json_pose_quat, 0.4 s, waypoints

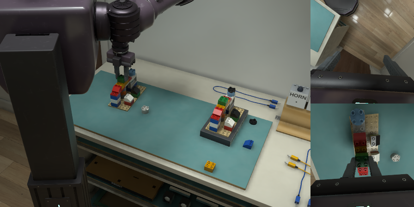R 412 -194 126, 0 0 -100, -45 -89 0, 30. L 432 353 455, 0 0 -100, 0 100 0, 110. Base. Camera -922 -262 991, 80 -5 -60, -5 -100 1
{"right": {"position": [0.412, -0.194, 0.126], "rotation": [0.000, -0.973, 0.230, 0.001], "gripper": 0.030}, "left": {"position": [0.432, 0.353, 0.455], "rotation": [0.001, 0.000, -1.000, 0.000], "gripper": 0.110}, "base": [0.000, 0.000, 0.000]}

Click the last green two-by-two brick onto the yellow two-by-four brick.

{"right": {"position": [0.411, -0.194, 0.115], "gripper": 0.000}, "left": {"position": [0.432, 0.353, 0.456], "rotation": [0.001, 0.000, -1.000, -0.001]}}
